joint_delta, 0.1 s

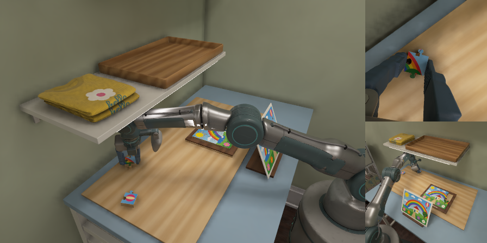R joints -34 64 34 -17 77 -104, 717 384 28, 23 -18 -96, -62 -78 0, 44. Torso joints 18. Base. Camera 45 783 694, 60 -59 -54, -71 -70 -1

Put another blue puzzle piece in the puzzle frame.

R500501497500503500490 B500500500
